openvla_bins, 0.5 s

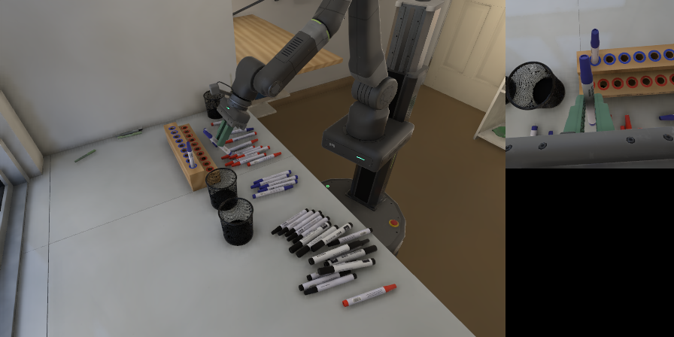R -101 -85 932, -45 81 37, -46 -57 68, 12. Base. Camera 1503, -4 -76 -65

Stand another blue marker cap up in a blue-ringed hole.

87 119 123 94 82 168 1 128 128 128
